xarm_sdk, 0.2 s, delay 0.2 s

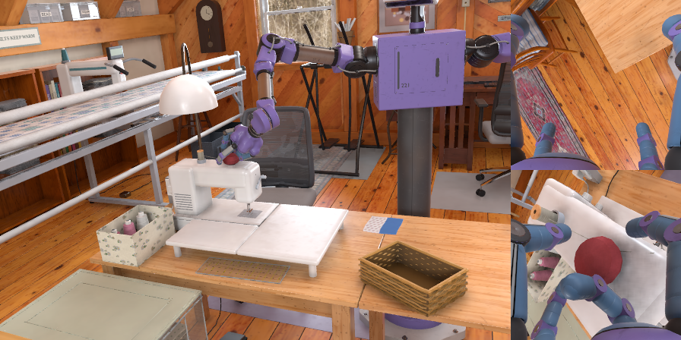R 357 -776 320, -44 -62 -65, 38 53 -76, 9, tips 0 -55 179, 63 0 179, 0 -26 114, -63 0 179. L 466 404 558, 40 -3 -91, -10 -100 -1, 195, tips 0 110 179, 110 0 179, 0 -110 179, -110 0 179. Camera 2128 -416 856, -94 -14 -32, -12 99 -9
right.set_servo_cartesian([357.5, -776.1, 320.1, -130.3, 0.1, 144.6])
right.set_gripper_position(39)
right.move_thumb(0.0, -54.7, 179.1)
right.move_index(62.6, 0.0, 179.0)
right.move_middle(0.0, -26.0, 113.7)
right.move_ring(-62.6, 0.0, 179.0)
left.set_servo_cartesian([466.2, 403.6, 557.5, -179.6, -24.0, -5.9])
left.set_gripper_position(850)
left.move_thumb(0.0, 109.8, 178.8)
left.move_index(109.9, 0.0, 178.8)
left.move_middle(0.0, -109.9, 178.8)
left.move_ring(-109.9, 0.0, 178.8)

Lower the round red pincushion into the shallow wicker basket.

right.set_servo_cartesian([357.7, -776.0, 320.3, -130.3, 0.1, 144.6])
right.set_gripper_position(0)
right.move_thumb(0.0, -44.7, 179.1)
right.move_index(52.4, 0.0, 182.5)
right.move_middle(0.0, -25.9, 114.0)
right.move_ring(-52.5, 0.0, 182.5)
left.set_servo_cartesian([466.3, 403.8, 557.5, -179.6, -24.0, -5.9])
